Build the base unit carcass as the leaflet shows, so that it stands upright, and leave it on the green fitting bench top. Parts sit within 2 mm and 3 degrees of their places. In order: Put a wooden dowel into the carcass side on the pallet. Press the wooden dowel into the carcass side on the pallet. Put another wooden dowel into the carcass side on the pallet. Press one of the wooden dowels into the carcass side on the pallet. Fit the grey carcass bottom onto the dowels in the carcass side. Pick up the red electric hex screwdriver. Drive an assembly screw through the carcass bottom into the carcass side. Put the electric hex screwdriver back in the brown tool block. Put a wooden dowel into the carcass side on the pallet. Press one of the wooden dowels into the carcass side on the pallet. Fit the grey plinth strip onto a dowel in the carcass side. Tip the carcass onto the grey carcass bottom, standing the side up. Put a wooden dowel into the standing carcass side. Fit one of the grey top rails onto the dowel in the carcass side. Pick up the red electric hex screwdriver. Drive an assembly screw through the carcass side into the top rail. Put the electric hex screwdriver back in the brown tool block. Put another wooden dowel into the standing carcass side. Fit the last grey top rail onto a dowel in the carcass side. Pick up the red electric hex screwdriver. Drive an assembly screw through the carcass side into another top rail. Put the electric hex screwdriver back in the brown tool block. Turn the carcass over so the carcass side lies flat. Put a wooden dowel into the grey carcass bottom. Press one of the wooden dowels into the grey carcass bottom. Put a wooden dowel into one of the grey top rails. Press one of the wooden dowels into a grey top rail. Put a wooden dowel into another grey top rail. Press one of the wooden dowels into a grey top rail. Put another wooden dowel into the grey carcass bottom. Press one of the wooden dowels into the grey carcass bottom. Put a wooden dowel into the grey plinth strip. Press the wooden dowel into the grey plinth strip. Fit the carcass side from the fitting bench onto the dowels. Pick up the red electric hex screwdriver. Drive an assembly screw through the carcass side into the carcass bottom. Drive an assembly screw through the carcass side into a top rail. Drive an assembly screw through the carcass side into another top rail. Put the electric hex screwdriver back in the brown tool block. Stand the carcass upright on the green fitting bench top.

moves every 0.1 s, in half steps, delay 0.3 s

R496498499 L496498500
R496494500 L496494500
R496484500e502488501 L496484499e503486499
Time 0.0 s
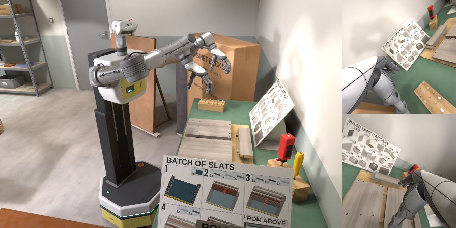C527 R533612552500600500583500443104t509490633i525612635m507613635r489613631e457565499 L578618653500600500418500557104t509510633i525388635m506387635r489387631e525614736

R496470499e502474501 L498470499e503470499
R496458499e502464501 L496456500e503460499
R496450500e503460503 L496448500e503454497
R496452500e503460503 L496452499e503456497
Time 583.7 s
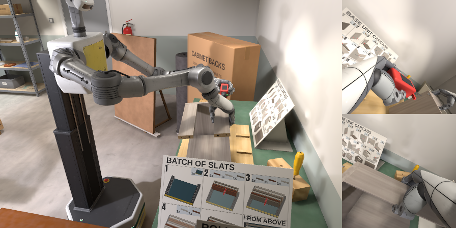C527 R548621477489597524596516478030t515526633i526577633m507569633r489575630e441566449 L569619565482514403402500518035t515473633i526422636m506422636r489438629e471622656

R511500498500502504500t509551474 Lt509450475r500505498
R511498500499502502500t509551474
R508498501499502502500t509551474m500497499 Lt509450475r500499500
R506496502499502502500t509551474i496471491
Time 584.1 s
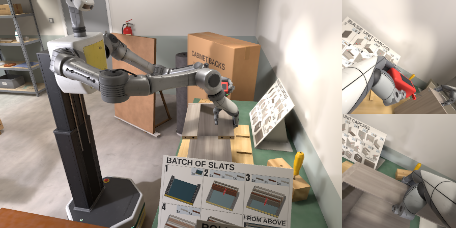C527 R551623476483595525595522479030t515526633i526577633m507568633r489575630e446567454 L569619566483520403401501517035t515473633i526422636m506422636r489434630e471622658

R504496501t509551474
R502494501498502499500t509551474 Lt509450475r500502500
Rt509551475
R497492501t509551475i497471492
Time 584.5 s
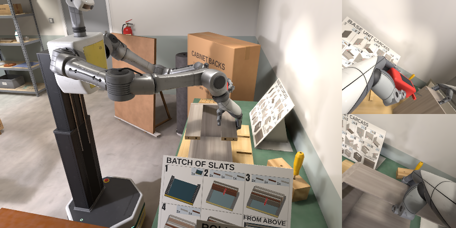C527 R554624476480595526594526479030t515526633i525577633m507568632r489575630e450567458 L569619566483520403401501517035t515473633i526422636m506422636r489434630e471622658

Rt509551475 Lt509450475r500495501
Rt509551475
Rt509551474
Lt509450475r500506498
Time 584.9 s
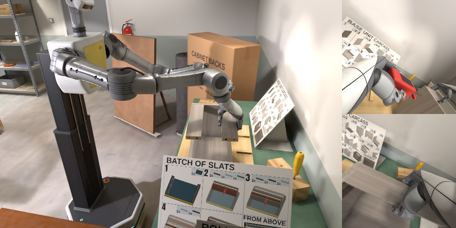C527 R554624476479594525594526479030t515526633i525577633m507568632r489575630e450567459 L569619566483520403401501517035t515473633i526422636m506422636r489437630e471622658

hold
hold
Lt509450475r500497501
Lt509450475r500493502
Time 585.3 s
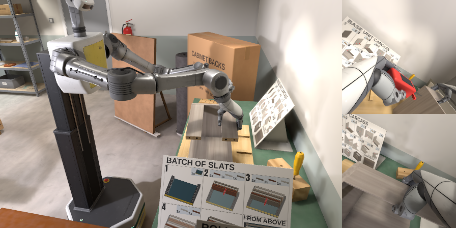C527 R554624476479594525594526479030t515526633i525577633m507568632r489575630e450567459 L569619566483520403401501517035t515473633i526422636m506422636r489435630e471622658

hold
Lt509450475r500502500
R497490503 Lt509450475r500506499
R499486508496502499500
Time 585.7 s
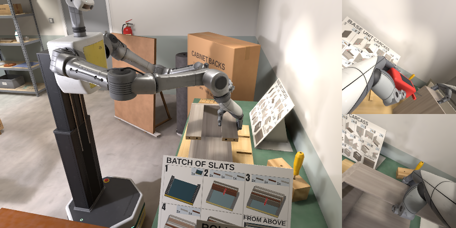C527 R554624476479594525594526479030t515526633i525577634m507568632r489575630e450567459 L569619566483520403401501517035t515473633i526422636m506422636r489433630e471622658

R499484513494502498500 Lt509450475r500496501
R500482517493502497500
R500480517492502499500
R500482517492502499500 Lt509450475r500502499
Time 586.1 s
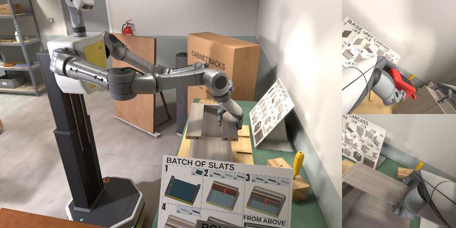C527 R554624476479595524594527479030t515526633i525577634m507568632r489575630e451567459 L569619566483520403401501517035t515473633i526422636m506422636r489438630e471622658

R499484514493502497500 Lt509450475r500506498
R498486510494502498500
R496488505 Lt509450475r500501500
R497490503 Lt509450475r500495502
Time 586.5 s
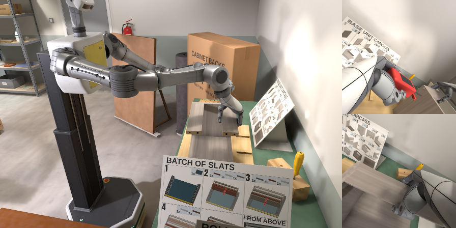C527 R555622479478596519594526478030t515527633i525577634m507568632r489575630e452565461 L569619566483520403401501517035t515473633i526422636m506422636r489433630e471622658

hold
hold
R489490502499504497500 Lt509450475r500501500
R480490503
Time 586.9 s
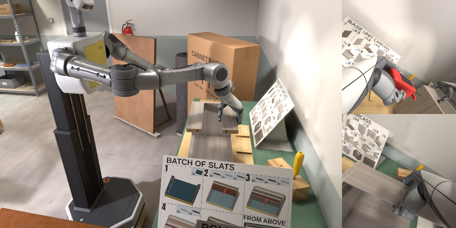C527 R555621480478596518594526477030t515527633i525577634m507568632r489575630e452565461 L569619566483520403401501517035t515473633i526422636m506422636r489434630e471622658

R476492501499504497500e492492488
R477494504501506498500e495492492 Lt509450475r500498500
R479492505e492504493
R479490505499504497500e494504493 Le507494492
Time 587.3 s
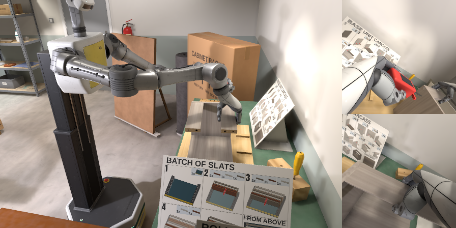C527 R553621480478596518594526476030t515527633i524577634m507568632r489575630e450564458 L569619566483520403401501517035t515473633i526422636m506422636r489434631e471622658

R477492504498504499500t509550475m500498500r500494499 Lt509450475r500505499
R477494504500504500500 Lt509450475r500507498
R479492505501504498500 L495492502500500500500t509450475r500504499
R480492503499504497500 Lt509450475r500495501
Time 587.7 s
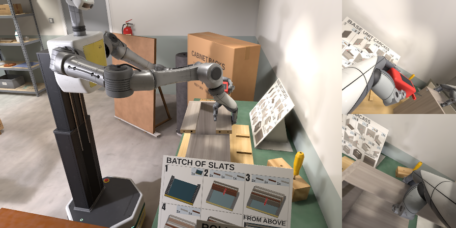C527 R548621480479596518593525474028t515528633i524577633m507567632r489575630e447563454 L569619566483520403401501517035t515473633i526422636m506422636r489432631e472622658

Rt509548476i498471491r500493499
hold
Lt509450475r500504499
R499494504499502497500t509547476i497473492 Lt509450475r500507498
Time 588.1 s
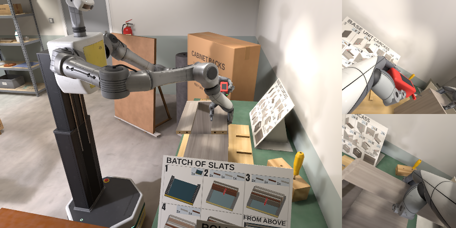C527 R545621481479596519592526472026t515529632i524576633m507567632r489574630e444563452 L568619566483520403401501517035t515473633i526422636m506422636r489434630e472621658

R497494503
Lt509450475r500496501
Rt509547476i499474493
Rt508547476r500494499
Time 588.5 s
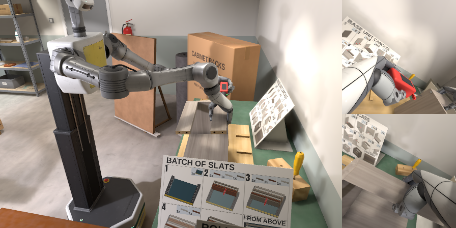C527 R545621481478596520592527472025t515530632i524575633m507566632r489574630e445563452 L569619566483520403401501517035t515473633i526422636m506422636r489437629e472621658

Rt508547476 Lt509450475r500503499
R502496501499502497500t508547476 Lt509450475r500506498
R506500500500502500500t508547476
R509502499500502500500t508547477 Lt509450475r500499501
